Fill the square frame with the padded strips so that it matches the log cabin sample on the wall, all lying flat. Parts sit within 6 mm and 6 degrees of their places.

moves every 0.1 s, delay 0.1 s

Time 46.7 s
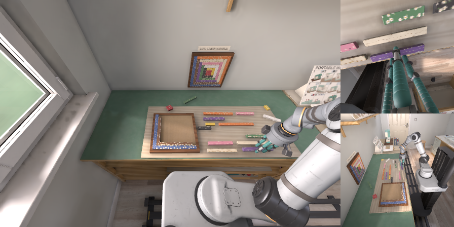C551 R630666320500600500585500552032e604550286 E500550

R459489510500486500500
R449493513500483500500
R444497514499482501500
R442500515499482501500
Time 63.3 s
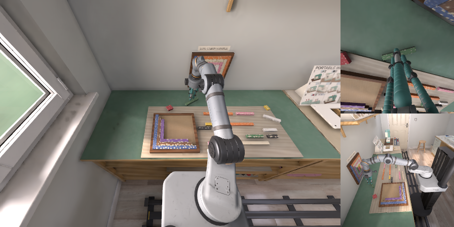C551 R544666429499600507544494590026e549586365 E500550

hold
R500501498499500499500
hold
hold
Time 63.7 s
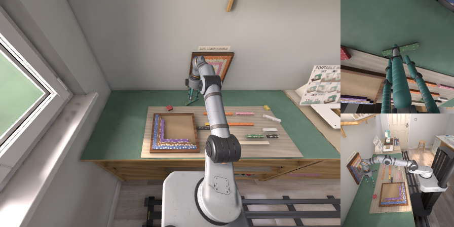C551 R544667426500600500544500590048e548589367 E500550

R500504500
R500508500500499500500
R500510499
R500510500
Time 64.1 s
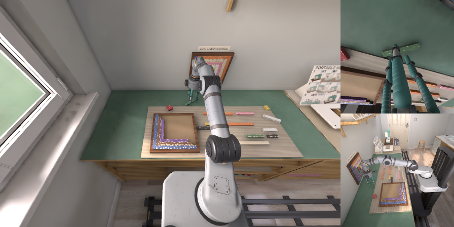C551 R544668426500600500544500590048e548589367 E500550

R500509500
R500507500500500500480
hold
hold
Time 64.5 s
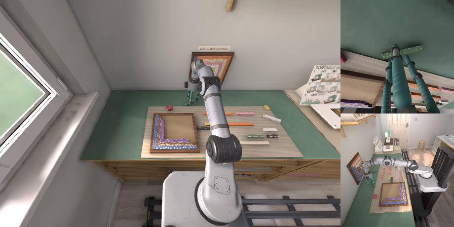C551 R544673425500600500543500590047e548591367 E500550

hold
hold
hold
hold
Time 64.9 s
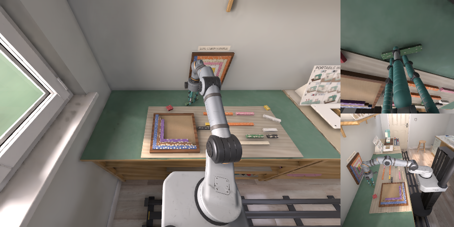C551 R544673425500600500543500590033e548591367 E500550

R500500500500500500492
R500499500
R500490500
R499481499
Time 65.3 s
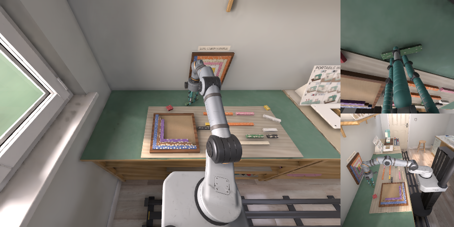C551 R544673425500600500543500590032e548591367 E500550

R496477494500498500500
R492477486500494500500
R483480473500489500500e500467478
R474484461499484500500
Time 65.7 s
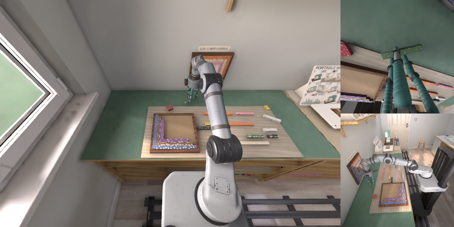C551 R542664423500600501540499592032e548583364 E500550

R468490451499481500500
R465495446499480500500
R464499445499480500500
R464500445499479500500
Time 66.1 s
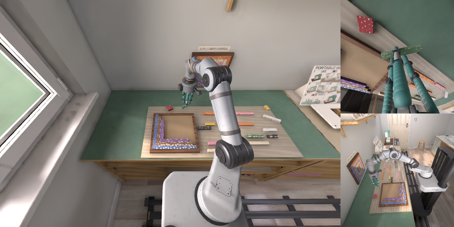C551 R529659404500600502514498599032e545567349 E500550

R463500445498479500500
R464500445498479500500
R464501446499480500500
R464502446499480500500
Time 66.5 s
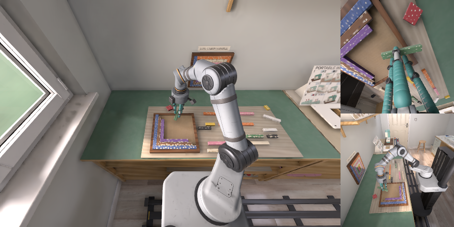C551 R515659383500600501486499599032e540558334 E500550

R466503450499481500500
R471504458499483500500
R479505470499488500500
R488505482499493501500
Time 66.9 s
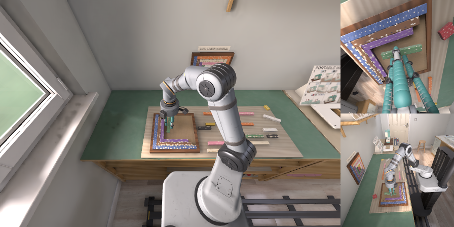C551 R498661359500600502455499589032e533553323 E500550

R495503492499497501500
R498500497
hold
hold
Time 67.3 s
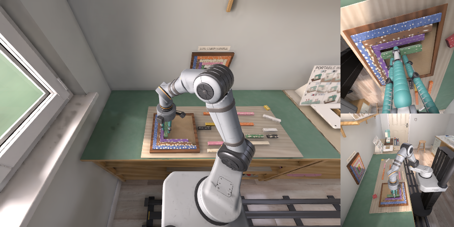C551 R495662354500600501450499586032e531553321 E500550

R501506501
R501512501
R500512500e499509502
R499509499e498506501
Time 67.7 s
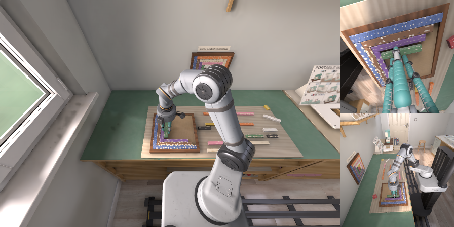C551 R495664354500600501450499586032e531554322 E500550

R497505497e497502500
R495502496
hold
R498500498
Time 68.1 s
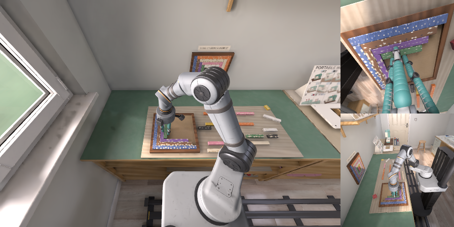C551 R494667353500600501450499586032e530556322 E500550

hold
hold
R499500499500501500513
hold
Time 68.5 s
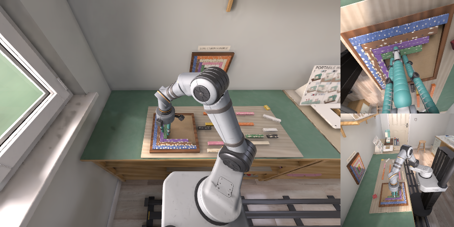C551 R494667353500600501450499586032e529556322 E500550

hold
hold
hold
hold
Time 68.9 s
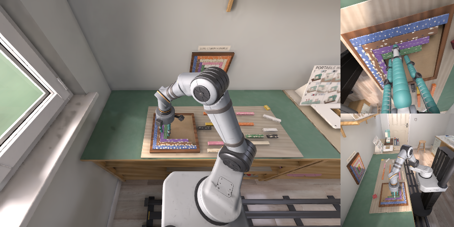C551 R494667352500600501450499587045e529556322 E500550

R500497501
R500490501499500500500
R504488500499501500503
R511492500500503500500
R522496500500507500500
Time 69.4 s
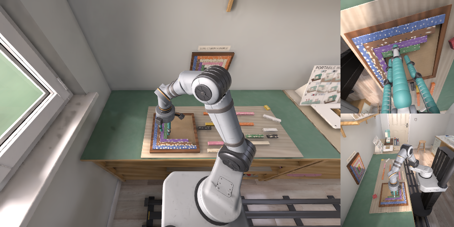C551 R494663353500600500451500587045e531554321 E500550

R536498500500512500500
R548499500500516500500
R556499499500518500500
R559499499499518500500
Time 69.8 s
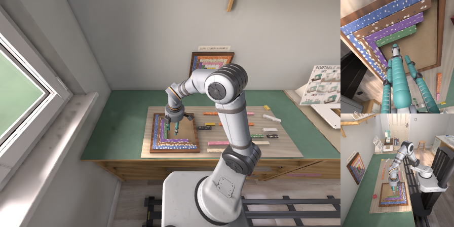C551 R509662353500600500466499594048e541551319 E500550

R561500499499518500500
R560500500500519499500
R560500499500519499500
R560500499500519499500
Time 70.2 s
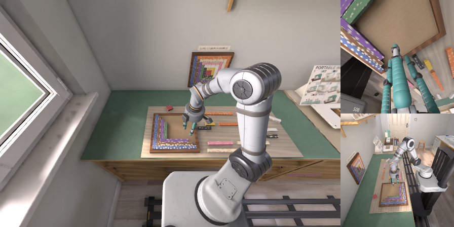C551 R531662352499600500489500599048e557548314 E500550

R559500500500518499500
R559500500500518499500
R559500500500518499500
R560500500500519499500e530505493
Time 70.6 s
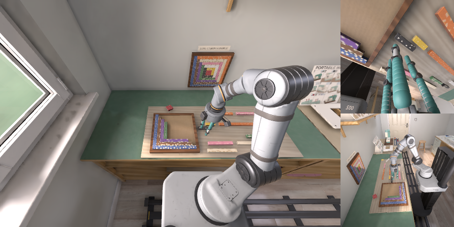C551 R561662352499600500521500598048e570547310 E500550

R560500500500518499500
R560500499500518499500
R560500500500519499500
R559500500500519499500
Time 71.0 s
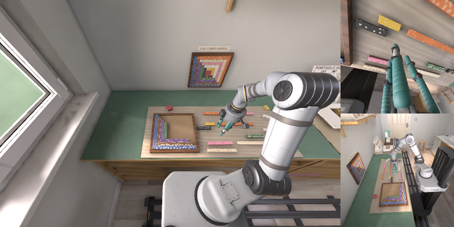C551 R587662352499600500547500588048e583549307 E500550

R560500501500518499500
R561501500500518499500
R560502501500518499500
R557503500501518499500
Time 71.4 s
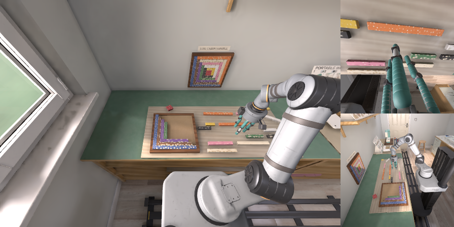C551 R613662351499600500569501572048e596552308 E500550

R552505500501516499500
R541506500500512499500
R527506501500508499500
R514504502500505499500
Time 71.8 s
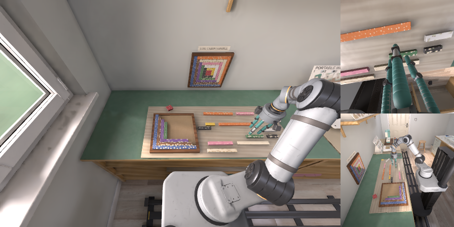C551 R636664351499600500584501554048e608558310 E500550

hold
hold
hold
R500500500
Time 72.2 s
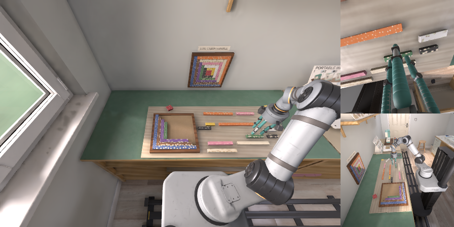C551 R639665351499600500587501550048e610560310 E500550

R500501498
R500504489
R500507480
R499509483
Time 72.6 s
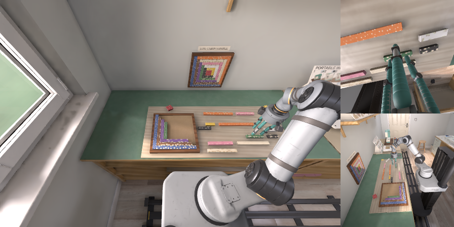C551 R639666350500600500587500550048e610559309 E500550

R499509491
R500508497
R500506499500500500479
R500504500
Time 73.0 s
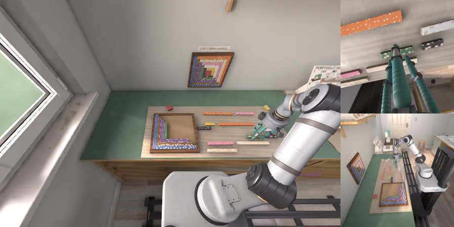C551 R639670344500600500587500550048e611559307 E500550

hold
hold
hold
hold
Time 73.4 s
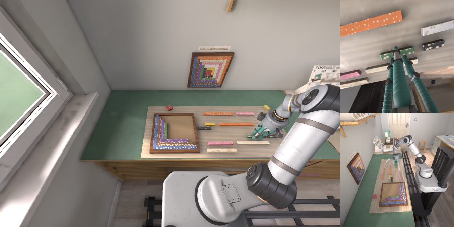C551 R639671344500600500587500550033e611560307 E500550

R500500500500500500491
hold
R500498500
R500490500
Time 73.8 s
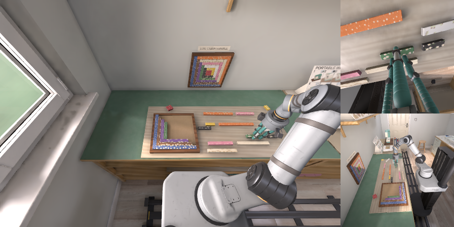C551 R639671344500600500587500550032e611560307 E500550

R499482500
R493480500
R484482499
R468485499
